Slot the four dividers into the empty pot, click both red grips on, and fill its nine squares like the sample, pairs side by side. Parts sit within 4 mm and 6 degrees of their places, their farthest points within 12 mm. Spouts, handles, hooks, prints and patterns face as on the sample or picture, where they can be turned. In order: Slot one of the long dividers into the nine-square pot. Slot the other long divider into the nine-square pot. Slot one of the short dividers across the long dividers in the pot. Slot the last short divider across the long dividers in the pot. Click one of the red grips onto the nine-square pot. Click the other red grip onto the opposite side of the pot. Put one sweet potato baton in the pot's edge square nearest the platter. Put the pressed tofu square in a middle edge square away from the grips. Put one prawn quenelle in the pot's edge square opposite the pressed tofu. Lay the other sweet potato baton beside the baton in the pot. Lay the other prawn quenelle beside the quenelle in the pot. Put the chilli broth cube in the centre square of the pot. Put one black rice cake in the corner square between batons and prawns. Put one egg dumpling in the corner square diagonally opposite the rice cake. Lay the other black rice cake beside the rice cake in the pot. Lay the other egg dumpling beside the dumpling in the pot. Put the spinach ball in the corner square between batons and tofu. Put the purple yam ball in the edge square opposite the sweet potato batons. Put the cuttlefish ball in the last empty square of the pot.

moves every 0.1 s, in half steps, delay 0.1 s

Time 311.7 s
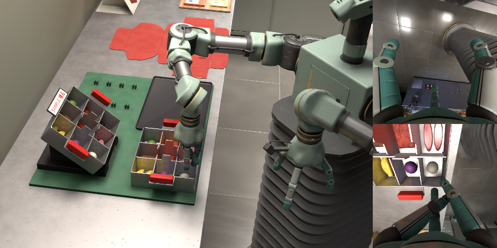C536 R514784589500600500580500440030t500533630i513513656m485508655e508716659 L580737513500600500446500584142t500582647i571459647m429459647e642694482

R501474527500490500500
R499470553502476500500
R496478589502460500500
R493490621502446498500
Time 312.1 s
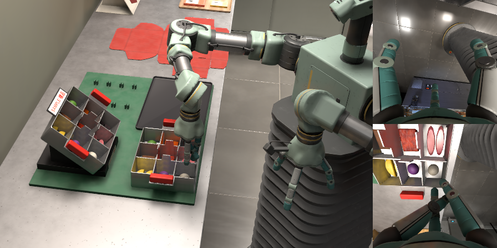C536 R513781595500600501586501449029t500533630i513513656m485508655e508713665 L580737513500600500446500584142t500582647i571459647m429459647e642694482

R490506645502436498500
R489516659502428498500
R490530653504430499500
R492542635504436499500e538512612
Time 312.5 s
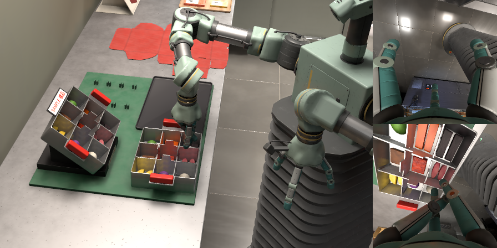C536 R511783618500600501598500482029t500533630i513513656m485508655e513713687 L580737513500600500446500584142t500582647i571459647m429459647e642694482

R495556601504452499500e529520578
R497566563502470498500e516526542
R500568531
R501564513
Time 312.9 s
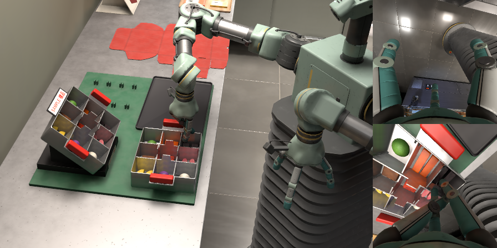C536 R510792631500600503600499503029t500533630i513513656m485508655e516716697 L580737513500600500446500584142t500582647i571459647m429459647e642694482

R503552505
R504540503
R504526501
hold
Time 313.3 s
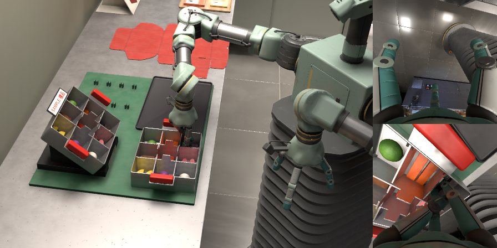C536 R510800632500600503600499504029t500533630i513513656m485508655e516720697 L580737513500600500446500584142t500582647i571459647m429459647e642694482

hold
hold
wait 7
R502500500
hold
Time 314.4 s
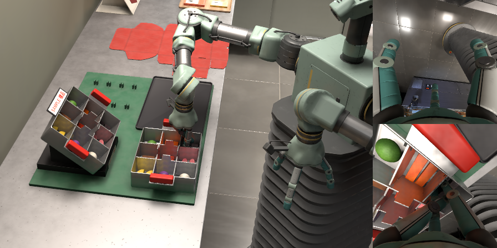C536 R510801632500600503600500504029t500533630i513513656m485508655e516720697 L580737513500600500446500584142t500582647i571459647m429459647e642694482

R502502500
hold
hold
hold
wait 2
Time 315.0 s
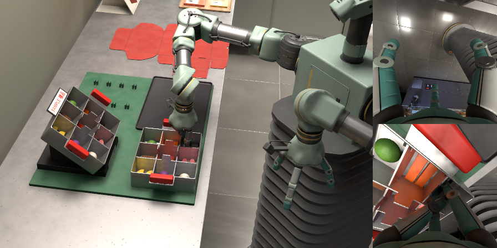C536 R510801632500600503600499504029t500533630i513513656m485508655e516721697 L580737513500600500446500584142t500582647i571459647m429459647e642694482

R504498501
R506498499
R506500499
R508500500
hold
R506498501
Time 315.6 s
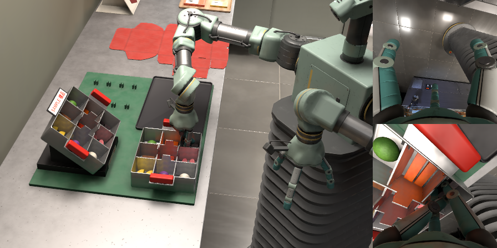C536 R511801631500600503600500504029t500533630i513513656m485507655e516721697 L580737513500600500446500584142t500582647i571459647m429459647e642694482

Rm499502501
hold
hold
Rm499501500
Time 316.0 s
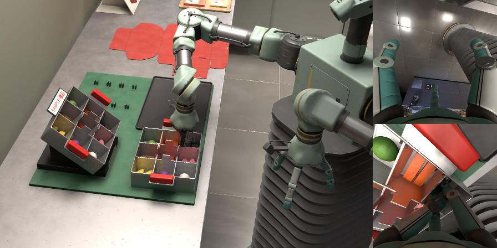C536 R511801632500600503600499504030t500533630i513513656m485508656e516721697 L580737513500600500446500584142t500582647i571459647m429459647e642694482

hold
R502492500m498502500
R502480500m498502500
R502460500m500501500
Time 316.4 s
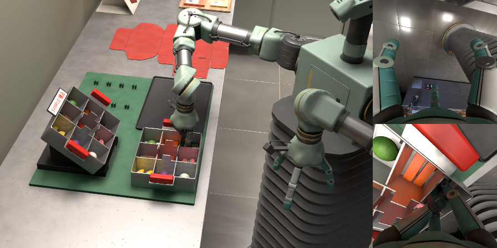C536 R511801631500600503600499504031t500533630i513513656m484509656e516721697 L580737513500600500446500584142t500582647i571459647m429459647e642694482

R502436500m501499500
R511420494
R524412481496500501500
R535426470
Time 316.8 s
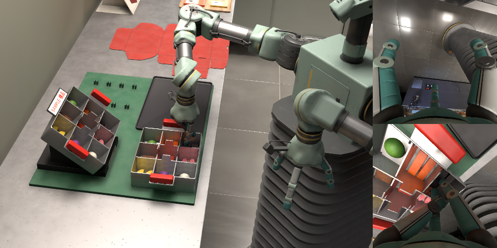C536 R512790631500600503600500504030t500533630i513513656m484509656e516716698 L580737513500600500446500584142t500582647i571459647m429459647e642694482

R535450470496500501500
R527474477
R517490485498500500500
hold
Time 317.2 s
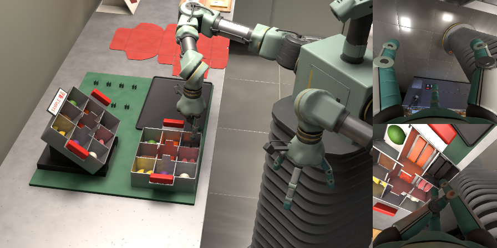C536 R517784626500600501600500504030t500533630i513513656m484509656e516714695 L580737513500600500446500584142t500582647i571459647m429459647e642694482

hold
hold
hold
R504488503
R503474507
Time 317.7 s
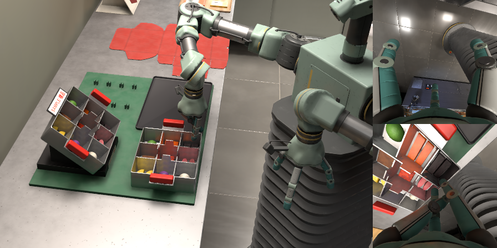C536 R517784626500600500600500504030t500533630i513513656m484509656e516714695 L580737513500600500446500584142t500582647i571459647m429459647e642694482

R504454519
R504436538
R507424567
R509418592
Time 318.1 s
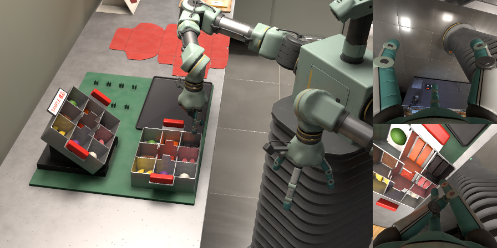C536 R517776631500600500600500504030t500533630i513513656m484509656e519711701 L580737513500600500446500584142t500582647i571459647m429459647e642694482

R511422613
R513430623
R512448619
R510466606
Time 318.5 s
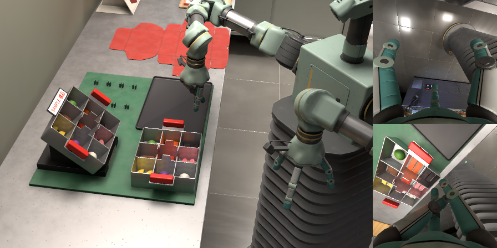C536 R518765649500600500600500504030t500533630i513513656m484508656e530711718 L580737513500600500446500584142t500582647i571459647m429459647e642694482

R508488577
R506504548
R503508523
hold
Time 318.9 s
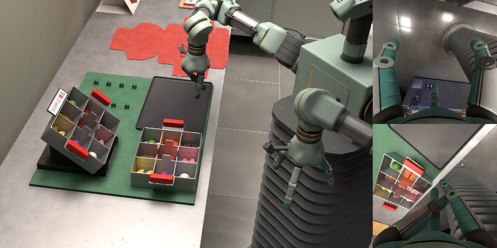C536 R519764659500600500600500504030t500533630i513513656m484508656e537716726 L580737513500600500446500584142t500582647i571459647m429459647e642694482

hold
hold
hold
Rt500495504i503501500m497501500
Rt500470519i518509502m483510502
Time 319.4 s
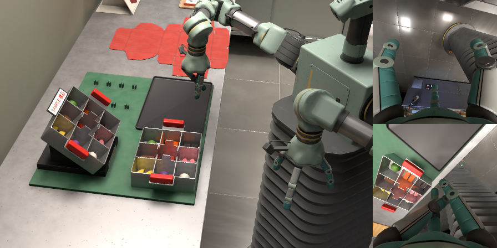C536 R519765659500600500600500504029t500533631i513513656m484508656e537716726 L580737513500600500446500584142t500582647i571459647m429459647e642694482

Rt500439526i539519499m463522499
Rt500413517i546522494m453528493
Rt500416498i542521489m460524489
hold
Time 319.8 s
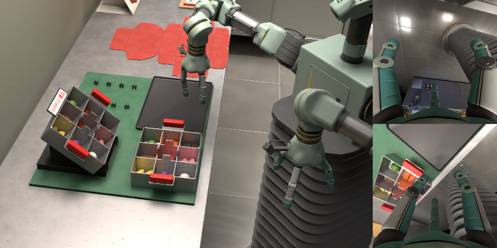C536 R519765659500600500600500504110t500445656i557534653m441534652e537716726 L580737513500600500446500584142t500582647i571459647m429459647e642694482

Rt500473491
hold
hold
Rt500505502i498499501m502498501
Rt500533510i484492507m514492506
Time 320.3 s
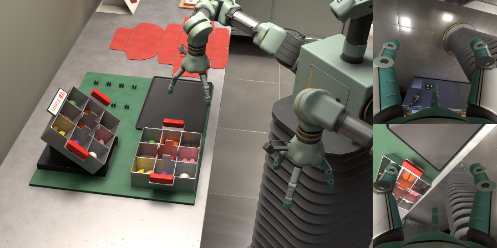C536 R519765659500600500600500504142t500418647i570541647m429541647e537716726 L580737513500600500446500584142t500582647i571459647m429459647e642694482

Rt500566508i462481510m532481510
Rt500588492i453477508m544474508
Rt500581475i457478502m541476503
Ri474487499m525485500
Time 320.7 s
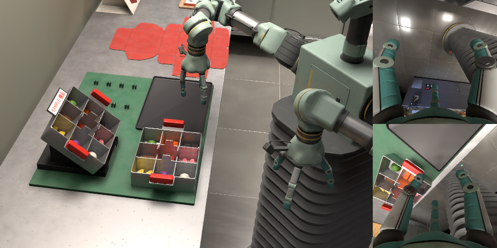C536 R519765659500600500600500504040t500497652i533523657m463521657e537716726 L580737513500600500446500584142t500582647i571459647m429459647e642694482

hold
Rt500508493i495497499m506496499
Rm505497499
R501494496
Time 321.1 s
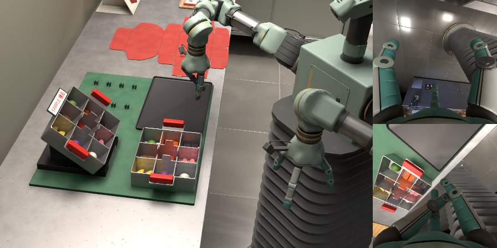C536 R519765659500600500600500504032t500533631i514513655m482510656e537716726 L580737513500600500446500584142t500582647i571459647m429459647e642694482

R500486488
R495490464500498500500i499500500
R487502434502498500500e449460442
R479526404e429456412
